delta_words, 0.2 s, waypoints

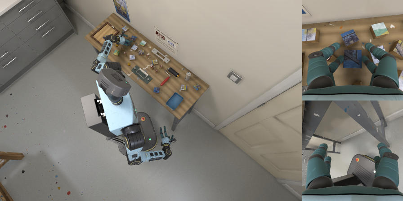R 53 1632 255, 6 54 84, 55 69 -48, 112, tips 19 -66 131, 19 66 131, -19 66 131, -19 -66 131. L -286 1449 1082, 54 71 45, 63 1 -77, 57, tips 19 36 131, 19 -37 131, -19 -29 132, -19 30 132. Base. Camera 2324, -5 95 32, 100 5 0

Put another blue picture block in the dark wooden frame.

R right 0 tipaway 0t500500500i500500500m500500500r500500500 L right 12 up 46 near 22 tipright 1 close 1t500500500i500499500m500514497r500486497 B500499500
